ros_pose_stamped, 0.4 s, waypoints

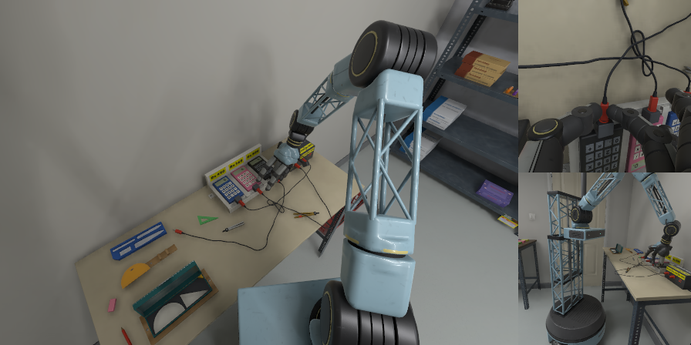R 669 39 919, -22 31 -92, -51 77 38, 4, tips 0 -15 175, 30 94 176, 0 12 177, -30 95 176. Base. Camera 16 195 1738, 64 -7 -76, -10 -99 0
pose: {position: {x: 0.6690, y: 0.0392, z: 0.9192}, orientation: {x: 0.283, y: -0.939, z: -0.184, w: 0.061}}
gripper: {position: 0.0044}
thumb: {thumb_x: 0.0000, thumb_y: -0.0154, thumb_z: 0.1746}
index: {index_x: 0.0303, index_y: 0.0939, index_z: 0.1760}
middle: {middle_x: 0.0000, middle_y: 0.0123, middle_z: 0.1766}
ring: {ring_x: -0.0303, ring_y: 0.0946, ring_z: 0.1762}
base: {forward: 0.0000, left: 0.0000, turn_left: 0.000}

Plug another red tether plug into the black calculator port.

pose: {position: {x: 0.6754, y: 0.0437, z: 0.9189}, orientation: {x: 0.284, y: -0.939, z: -0.184, w: 0.058}}
gripper: {position: 0.0000}
thumb: {thumb_x: 0.0000, thumb_y: 0.0104, thumb_z: 0.1608}
index: {index_x: 0.0303, index_y: 0.0940, index_z: 0.1759}
middle: {middle_x: 0.0000, middle_y: -0.0254, middle_z: 0.1536}
ring: {ring_x: -0.0303, ring_y: 0.0950, ring_z: 0.1759}
base: {forward: 0.0001, left: 0.0000, turn_left: 0.000}
